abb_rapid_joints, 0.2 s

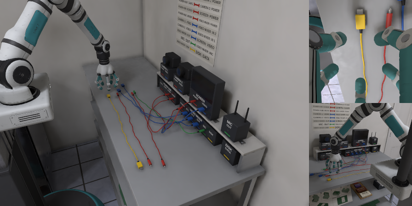R joints -38 38 105 0 35 97, 473 329 104, 2 2 -100, 51 -86 -1, 72, tips 0 -44 147, 42 -14 147, 26 35 147, -26 35 146, -42 -14 147. Torso joints 790. Base. Camera 239 -921 755, 34 77 -53, 91 -41 0
MoveAbsJ [-38.4,38.4,105.4,0.3,34.9,97.4], vmax, fine, tool0;
g_MoveTo 71.8;
Set_thumb [0.0,-44.3,146.9];
Set_index [41.8,-13.7,146.9];
Set_middle [25.9,35.2,146.6];
Set_ring [-25.8,35.3,146.4];
Set_little [-42.1,-13.5,146.7];
Set_torso [790.4];
Set_base [0.0,0.0,0.0];

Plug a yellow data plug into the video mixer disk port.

MoveAbsJ [-39.3,40.8,103.3,0.8,34.4,112.9], vmax, fine, tool0;
g_MoveTo 72.1;
Set_thumb [0.0,-44.4,146.9];
Set_index [41.9,-13.8,146.9];
Set_middle [26.6,35.7,146.6];
Set_ring [-25.6,36.1,146.7];
Set_little [-42.2,-13.5,146.6];
Set_base [0.0,-0.2,0.0];
